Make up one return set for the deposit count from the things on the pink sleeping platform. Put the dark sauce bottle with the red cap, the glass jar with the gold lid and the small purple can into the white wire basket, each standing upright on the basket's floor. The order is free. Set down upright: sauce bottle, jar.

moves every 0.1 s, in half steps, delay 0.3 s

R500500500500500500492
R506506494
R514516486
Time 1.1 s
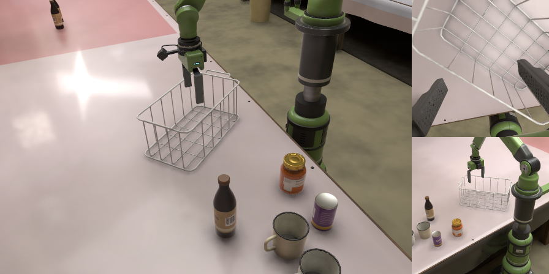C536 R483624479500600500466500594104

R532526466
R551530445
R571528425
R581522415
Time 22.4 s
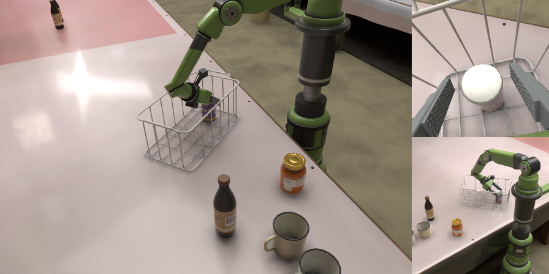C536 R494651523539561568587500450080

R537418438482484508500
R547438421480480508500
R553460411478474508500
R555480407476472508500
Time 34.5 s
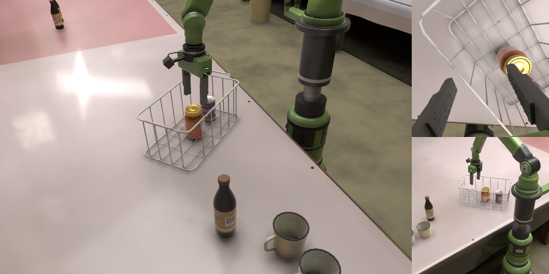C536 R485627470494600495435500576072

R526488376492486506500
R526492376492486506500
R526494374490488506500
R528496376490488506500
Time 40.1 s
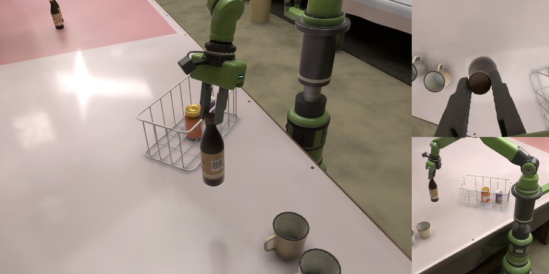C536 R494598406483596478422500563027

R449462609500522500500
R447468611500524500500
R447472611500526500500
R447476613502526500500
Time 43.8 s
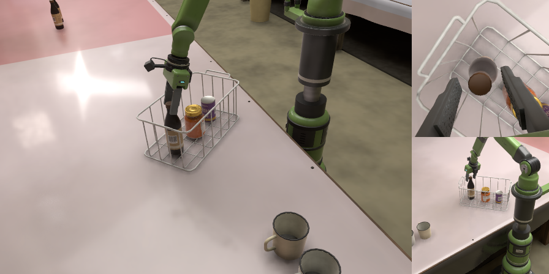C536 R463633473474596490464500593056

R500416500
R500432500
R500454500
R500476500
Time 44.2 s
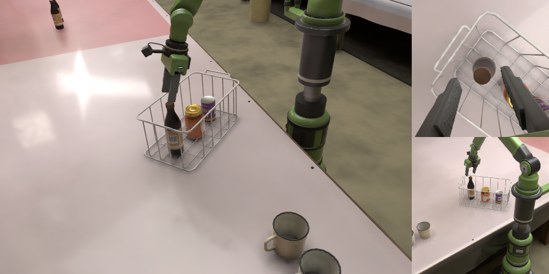C536 R463619473474596490464500593056

hold
hold
hold
hold
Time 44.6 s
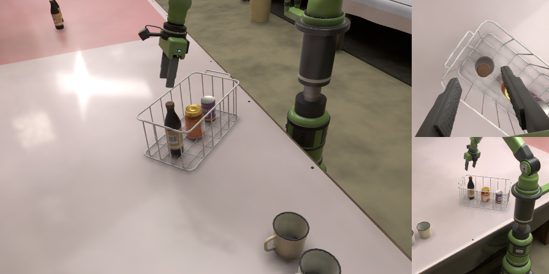C536 R463611473474596490464500593056

hold
hold
hold
hold
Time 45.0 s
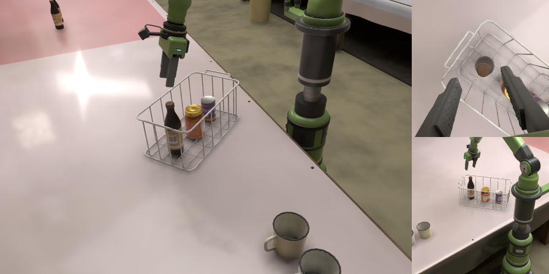C536 R463611473474596490464500593056

hold
hold
hold
hold
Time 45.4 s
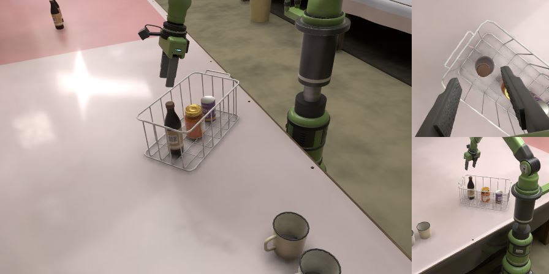C536 R463611473474596490464500593056

done
